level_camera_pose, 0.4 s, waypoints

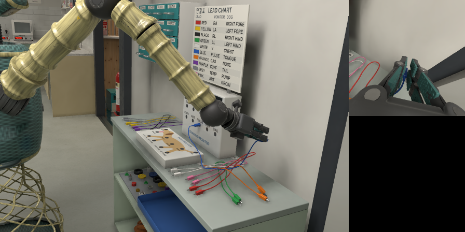R 323 367 1050, 81 41 41, 54 -27 -79, 11. Base. Camera 1328, 1 29 96, 100 -4 0
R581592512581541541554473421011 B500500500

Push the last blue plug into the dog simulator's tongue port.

R573573518567551554574452453000
